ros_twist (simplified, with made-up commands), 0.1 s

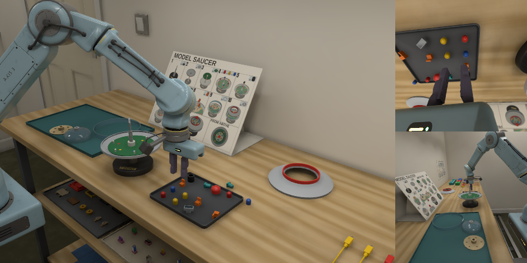R 432 -389 77, -6 -1 -100, -13 99 0, 23. Base. Camera -129 -993 552, 67 62 -41, 68 -73 0

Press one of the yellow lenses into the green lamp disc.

twist: {linear: {x: -0.011, y: -0.057, z: -0.065}, angular: {x: -0.04, y: -0.16, z: -0.32}}
gripper: {position: 0.023}
cmd_vel: {linear: {x: 0.000, y: 0.000}, angular: {z: 0.00}}
